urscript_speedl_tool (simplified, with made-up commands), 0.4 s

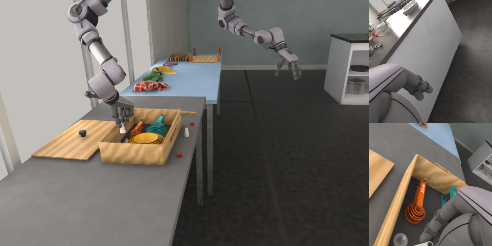R -282 454 1112, 1 100 0, 42 0 91, 6, tips 15 35 125, 21 56 126, 5 56 125, -12 41 59, -27 39 54. L 521 363 1470, -1 100 0, -65 0 76, 96, tips 15 10 123, 26 -104 125, 5 -104 125, -11 -40 66, -27 -38 59. Base. Camera 573, -1 38 92, 100 4 0

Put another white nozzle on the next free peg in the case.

right: speedl(in_tool([0.013, -0.006, 0.064, 0.00, 0.01, -0.02]), a=5)
right: rq_move(255)
right: set_thumb([0.000, 0.000, 0.000])
right: set_index([0.000, 0.000, 0.000])
right: set_middle([0.000, 0.000, 0.000])
right: set_ring([0.000, 0.000, 0.000])
right: set_little([0.000, 0.000, 0.000])
left: speedl(in_tool([0.000, 0.000, 0.000, 0.00, 0.00, 0.00]), a=5)
left: rq_move(0)
left: set_thumb([0.000, 0.000, 0.000])
left: set_index([0.000, 0.000, 0.000])
left: set_middle([0.000, 0.000, 0.000])
left: set_ring([0.000, 0.000, 0.000])
left: set_little([0.000, 0.000, 0.000])
set_base([0.000, 0.000, 0.000])
